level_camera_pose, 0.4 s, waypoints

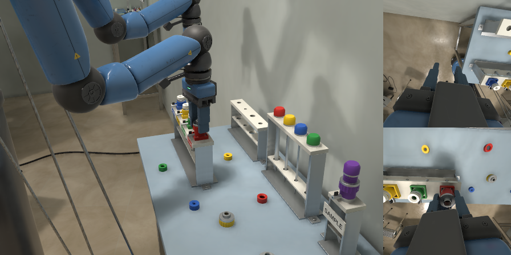R 3 415 892, 0 100 0, 45 0 -89, 36. L -11 358 1336, 0 100 -1, 17 -1 -98, 40. Base. Camera 584, -2 43 90, 100 4 0
R501604473500600500545500411036 L497590584500600499517499402040 B500500500

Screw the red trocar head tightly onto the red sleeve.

R501604473500600500484500401030
